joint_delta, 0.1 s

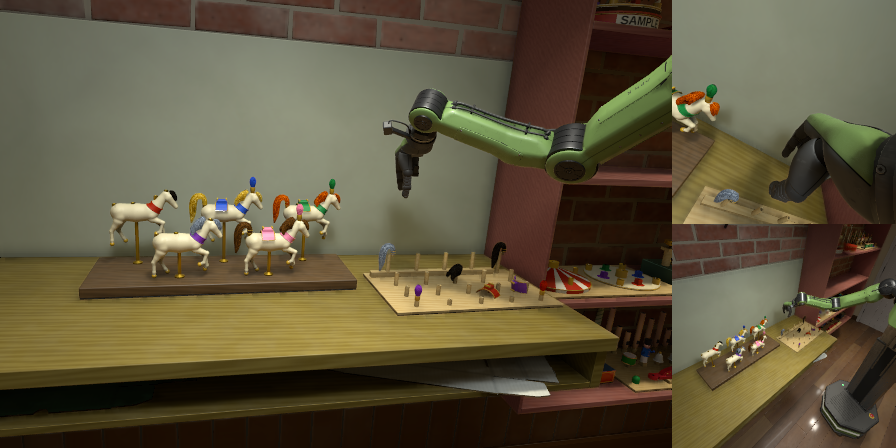R joints 25 45 79 -93 65, 495 -592 226, -3 -12 -99, 15 -98 11, 25, tips 15 19 124, 15 75 125, 7 43 74, -10 41 65. Torso joints 811. Base. Camera 580 531 412, 6 -97 -25, -99 -8 7

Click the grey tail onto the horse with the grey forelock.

R489486476548489501t500499500i500500500m499500500r500500500 B500500500
